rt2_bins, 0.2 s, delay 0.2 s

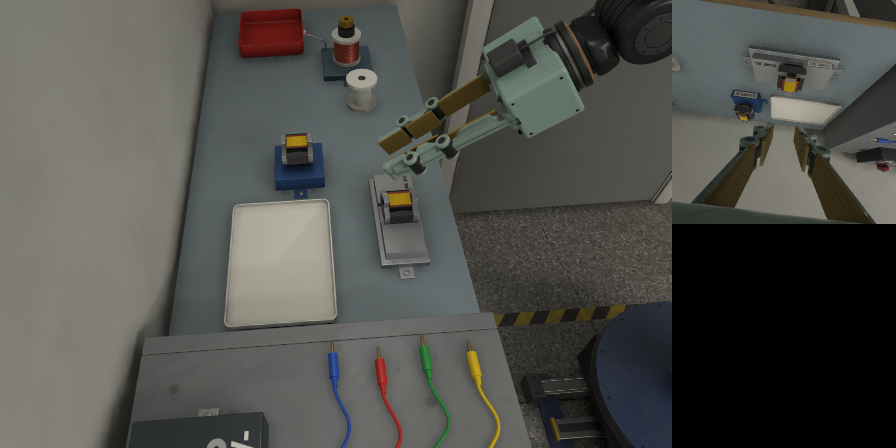R 766 -160 168, 81 -1 -59, 1 100 0, 41. Base. Camera 883 379 696, -2 -62 -79, -100 7 -2

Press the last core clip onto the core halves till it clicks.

0 120 129 130 129 129 128 124 128 128 128
